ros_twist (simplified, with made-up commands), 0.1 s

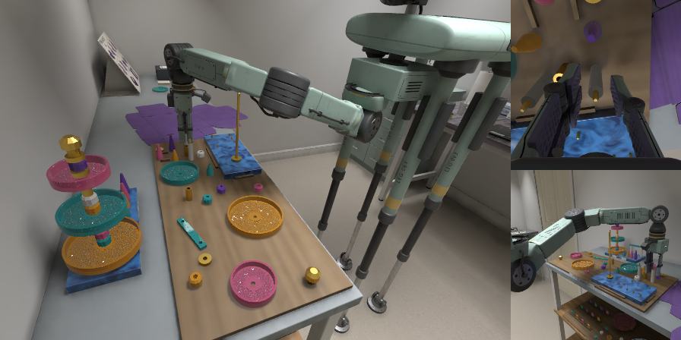R 732 -227 71, 0 0 -100, -16 -99 0, 32. Base. Camera 836 596 450, -35 -77 -53, -93 37 7

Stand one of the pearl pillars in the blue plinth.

twist: {linear: {x: 0.001, y: -0.001, z: -0.033}, angular: {x: 0.00, y: 0.00, z: 0.00}}
gripper: {position: 0.032}
cmd_vel: {linear: {x: 0.000, y: 0.000}, angular: {z: 0.00}}
